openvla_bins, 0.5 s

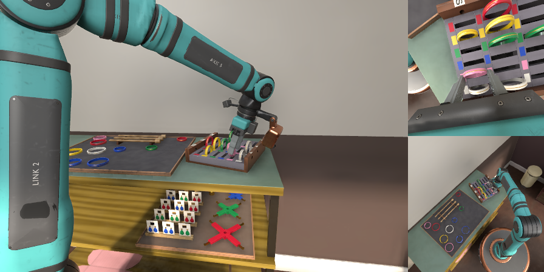R 106 42 784, -26 88 40, 47 -25 85, 50. Camera 314, -3 -96 -27

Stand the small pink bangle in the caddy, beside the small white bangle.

131 132 128 122 132 115 111
